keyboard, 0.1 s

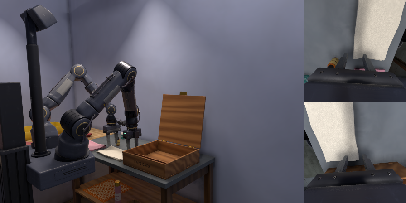R -132 448 1413, -1 100 0, 71 0 70, 46. L -277 447 1560, 0 100 -1, -71 -1 -71, 47. Base. Camera 494, 0 12 99, 100 3 0

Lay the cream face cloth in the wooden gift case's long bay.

R> d1
